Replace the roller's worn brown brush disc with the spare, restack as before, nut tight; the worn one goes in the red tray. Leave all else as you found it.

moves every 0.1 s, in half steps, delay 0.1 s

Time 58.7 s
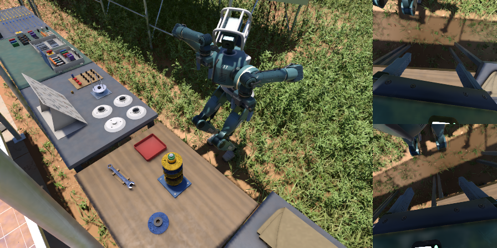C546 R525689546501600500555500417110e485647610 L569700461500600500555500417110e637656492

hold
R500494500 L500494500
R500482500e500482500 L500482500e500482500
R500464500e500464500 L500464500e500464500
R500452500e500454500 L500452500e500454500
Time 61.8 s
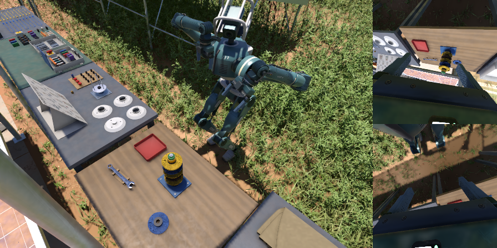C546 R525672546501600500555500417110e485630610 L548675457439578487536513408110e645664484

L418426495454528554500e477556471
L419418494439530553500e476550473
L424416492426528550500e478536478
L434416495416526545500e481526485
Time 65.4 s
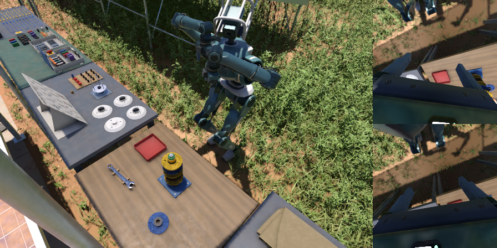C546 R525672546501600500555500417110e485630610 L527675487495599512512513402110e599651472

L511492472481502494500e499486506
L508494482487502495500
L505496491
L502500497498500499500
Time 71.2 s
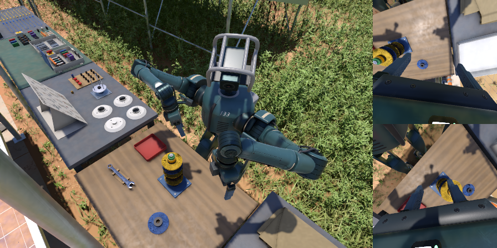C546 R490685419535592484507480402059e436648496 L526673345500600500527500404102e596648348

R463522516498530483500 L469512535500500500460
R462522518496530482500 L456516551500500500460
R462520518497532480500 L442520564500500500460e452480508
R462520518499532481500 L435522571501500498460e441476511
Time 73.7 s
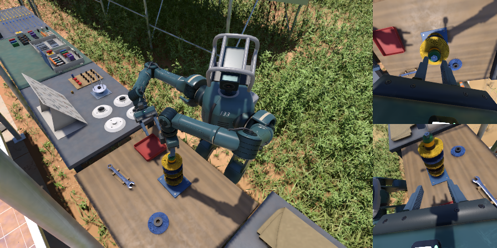C546 R454704434542564436416500445059e441678544 L479696396500600500534500406031e546641363

L497516501501464498500e498492508
L497514501501464498500
L497516501500466500500
L497520501500470500500
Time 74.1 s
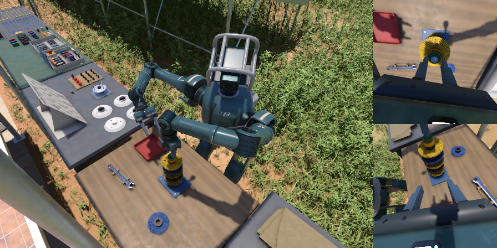C546 R454704434542564436416500445059e441678544 L478700396500600500560500420031e546639364

L498522499500482500500
L500522500500494500500
L500514500
hold
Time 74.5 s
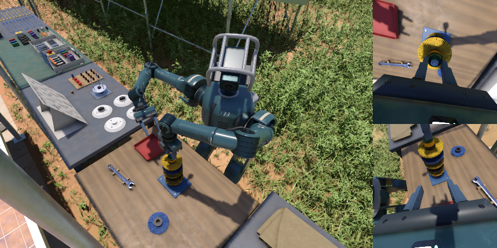C546 R454704434542564436416500445059e441678544 L478704396500600500567500425031e546640363

hold
L500500500500500500479
hold
hold
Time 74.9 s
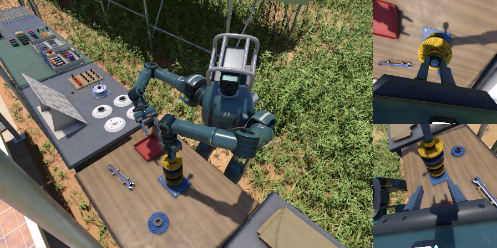C546 R454704434542564436416500445059e441678544 L478704396500600500567500425017e545641363

hold
hold
L501500498500500500493
L501500498500484500500
L501500498500456500500
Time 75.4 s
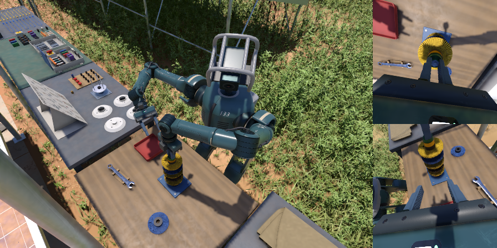C546 R454704434542564436416500445059e441678544 L478704396500600500567500426016e545641363

L500500500501436498500e505478516
L500500500501428498500
L500500500500442500500
L501500498500470500500
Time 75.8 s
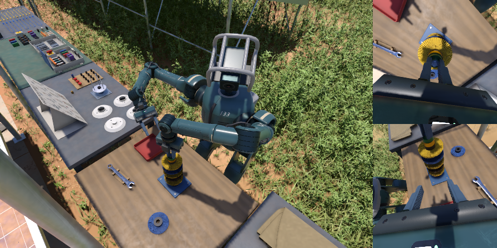C546 R454704434542564436416500445059e441678544 L478704396500600500593500462016e546637366

hold
hold
L500500500500456500500
L500500500501414498500e503474523
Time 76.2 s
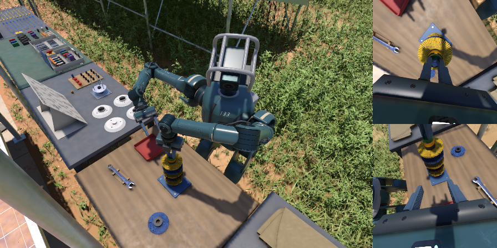C546 R454704434542564436416500445059e441678544 L478704396500600500596500472016e546636367

L500500500501396498500
L500500500501394498500
R500500500 L500500500501392498500e504472534
L500500500501394498500
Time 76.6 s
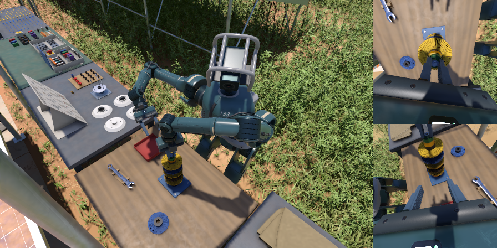C546 R454704434542564436416500445059e441678544 L478704396500600500584500555016e548629374

L500500500501394498500
L500500500501394498500e502472542
L500500500501394498500e499478534
L500500500501394498500e499488518
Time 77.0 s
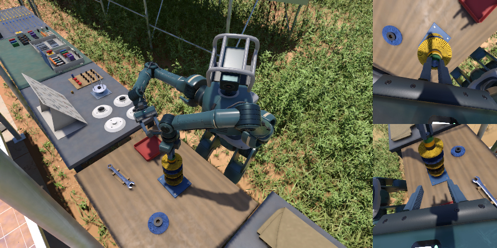C546 R454704434542564436416500445059e441678544 L478704396500600500520500598016e548624381

L500500500501394498500e498498503
L500500500501394498500e500502500
L498500499503394499500e499502497
L498500499503394499500e500500500
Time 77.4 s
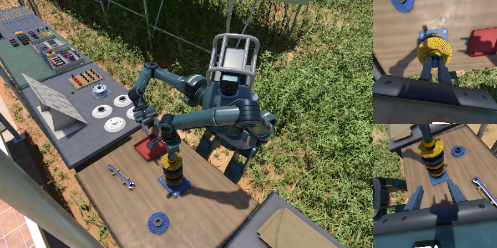C546 R454704434542564436416500445059e441678544 L478704396500600500454500589016e548623382

L498500499501394498500e500502496
L498500499501392498500e501502498
L500500500503392499500e501498503
L500500500501394498500e501498503
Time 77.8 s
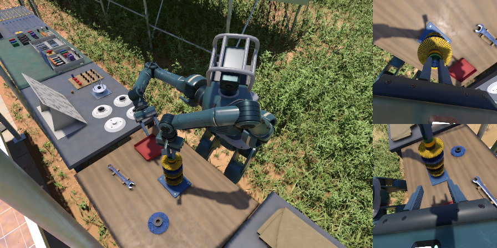C546 R454704434542564436416500445059e441678544 L478704396500600500402500520016e548623382

L500500500501394498500e500500500
L500500500501396498500e500502496
L500500500501394498500e500498504
L500500500503392499500
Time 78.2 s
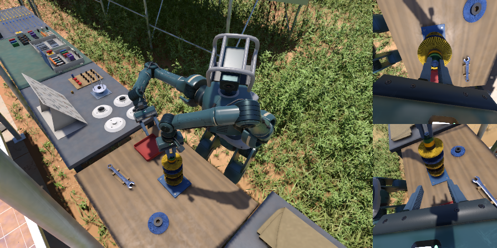C546 R454704434542564436416500445059e441678544 L478704396500600500411500454016e548623382

L500500500503394499500
L498500499501402498510
L498500499501436498508
hold
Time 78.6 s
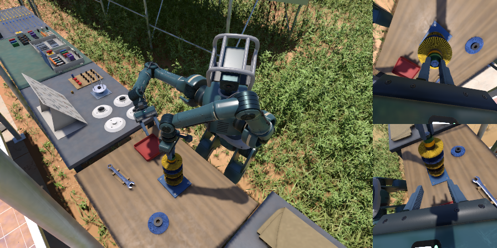C546 R454704434542564436416500445059e441678544 L478703396500600500465500406026e548620389

hold
L502500501500508500500
L502500501500546500500
L500500500500586500500
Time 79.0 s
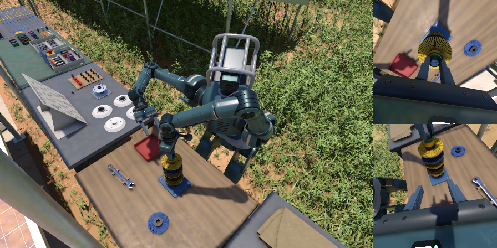C546 R454704434542564436416500445059e441678544 L478703397500600500456500410024e548620388

L501500498499604502500
L501500498499608502500
L502500501499610502500
L500500500499610502500
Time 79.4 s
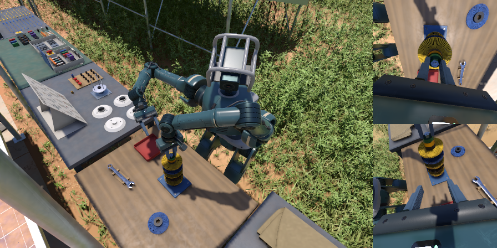C546 R454704434542564436416500445059e441678544 L478703396500600501409500458024e548624380

L500500500497610501500e496526466
L500500500499608502500
L500500500499608502500
L500500500499608502500
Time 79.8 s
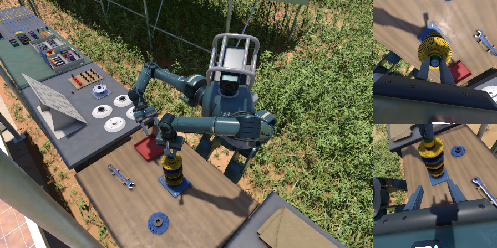C546 R454704434542564436416500445059e441678544 L478703396500600501407500536024e547630372

L500500500499610502500e495526476
L500500500499610502500
L500500500499608502500
L500502500499608502500
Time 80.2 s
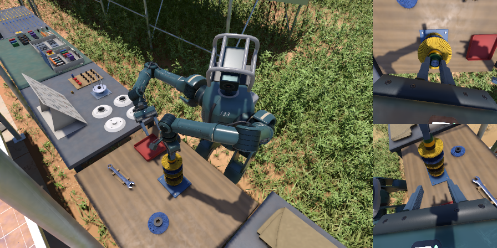C546 R454704434542564436416500445059e441678544 L478703396500600501462499593024e547636366

L500500500499608502500e494526483
L500500500497610501500
L500500500499608502500
L500502500499608502500
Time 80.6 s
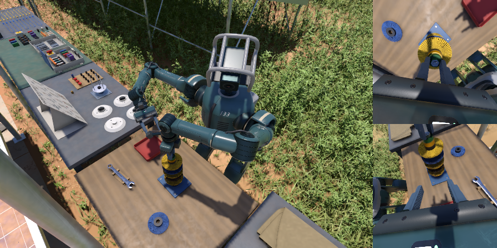C546 R454704434542564436416500445059e441678544 L478703396500600500541500591024e545643362

L501500498499608502500e495522488
L500500500499608502500
L500500500499608502500
L500500500499610502500
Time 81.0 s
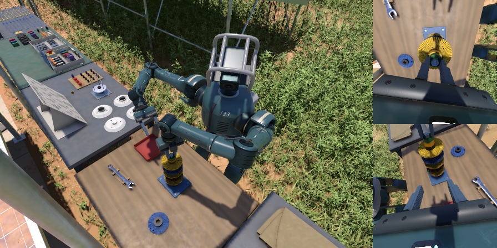C546 R454704434542564436416500445059e441678544 L478703396499600501594500535024e544648359

L500500500497610501500e492520493
L500500500497610501500
L500500500499608502500
L500502500500600500500
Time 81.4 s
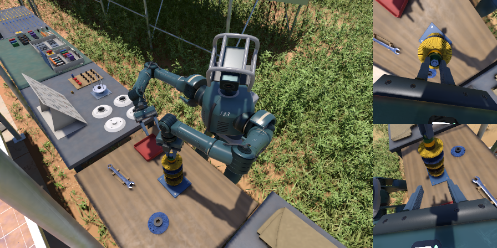C546 R454704434542564436416500445059e441678544 L478703396499600500585501447024e542655356

L500500500500564500500e496506500
hold
hold
L500500500500500500486
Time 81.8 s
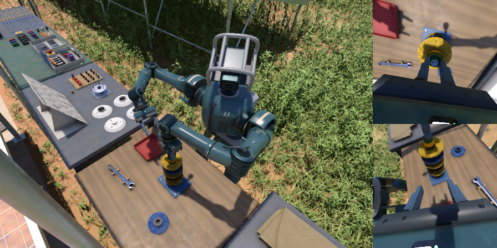C546 R454704434542564436416500445059e441678544 L478703396500600501567501425024e542656356

hold
hold
hold
hold
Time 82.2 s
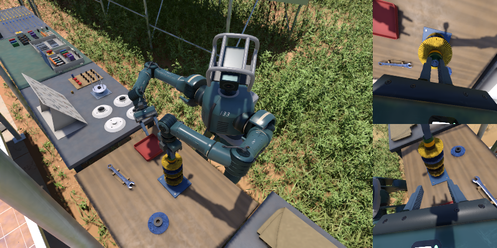C546 R454704434542564436416500445059e441678544 L478703396500600501566501425017e542656356

L503500499500500500493
hold
hold
L503500499499454497500
L503500499501410498500
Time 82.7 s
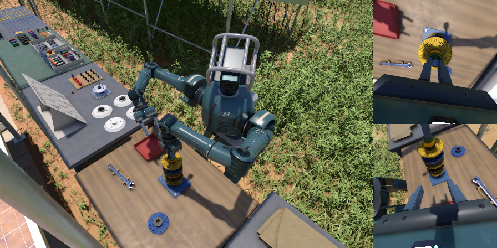C546 R454704434542564436416500445059e441678544 L478703396499600501566501425016e542656356

L503500499501392498500
L503500499501390498500
L503500499501388498500e508472511
L502500501502390497500
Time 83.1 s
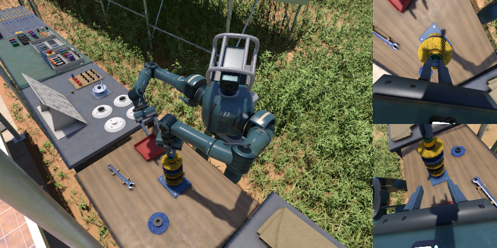C546 R454704434542564436416500445059e441678544 L478703396499600500600501498016e543651358

L500500500502390497500
L500500500501390498500
L500500500501390498500e508472514
L500500500501390498500
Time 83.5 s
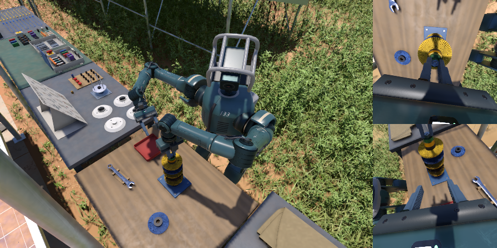C546 R454704434542564436416500445059e441678544 L478703396500600500578500563016e544647360

L500500500501392498500
L500500500501392498500
L500500500501392498500e505470519
L500500500501390498500
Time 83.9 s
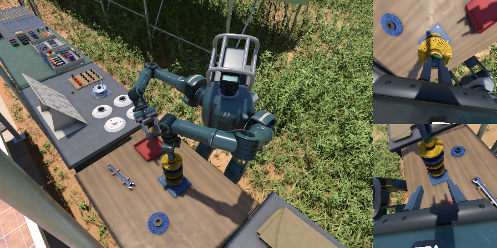C546 R454704434542564436416500445059e441678544 L478703396500600500498500600016e546640364

L500500500501390498500
L500500500501390498500
L498500499501392498500e505468528
L499500497503390499500
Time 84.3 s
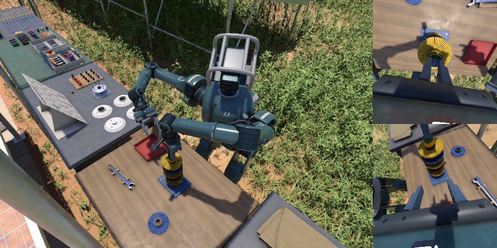C546 R454704434542564436416500445059e441678544 L478703396500600500434500575016e547635367

L499500497503392499500
L499500497501390498500
L499500497501392498500e503470540
L501500498501390498500
